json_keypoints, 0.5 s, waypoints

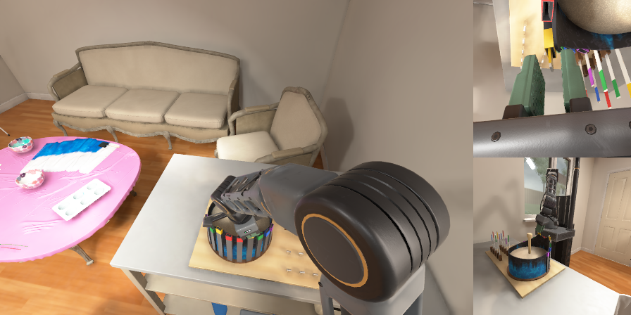R 368 194 988, 13 -29 -95, 92 40 1, 20. Base. Camera 23 181 1573, 74 12 -66, 16 -99 0
{"arm": {"points": [352.4, 228.9, 1102.2, 350.2, 186.2, 988.3, 386.7, 202.2, 988.6]}, "base": [0.0, 0.0, 0.000]}

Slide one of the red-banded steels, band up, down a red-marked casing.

{"arm": {"points": [389.2, 177.2, 1130.7, 383.7, 135.1, 1016.7, 421.3, 148.0, 1017.1]}}
